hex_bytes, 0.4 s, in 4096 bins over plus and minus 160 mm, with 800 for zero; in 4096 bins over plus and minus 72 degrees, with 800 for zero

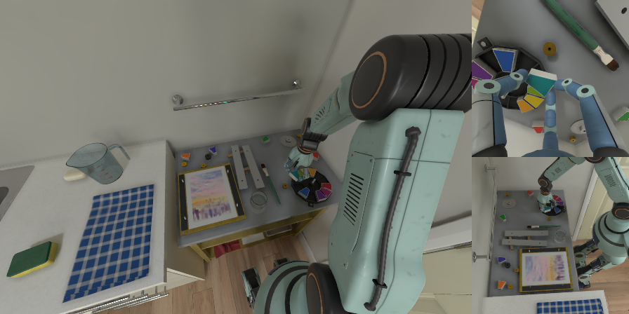R 267 623 424, -1 100 0, -37 0 93, 35, tips 0 -48 147, 11 8 147, -12 8 147. Base. Camera 700, 0 78 63, 100 0 0

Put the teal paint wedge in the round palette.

85169F812802806377DB8800800800800800800800800800800800800
